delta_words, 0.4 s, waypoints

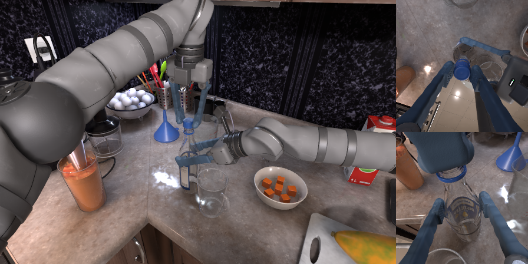R -28 403 509, -74 51 43, 50 0 87, 62. L -25 285 508, -4 100 5, 92 5 -40, 30. Camera 538, 0 54 84, 100 0 0

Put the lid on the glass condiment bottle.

R right 0 tipaway 0 close 9 L down 9 near 1 close 29
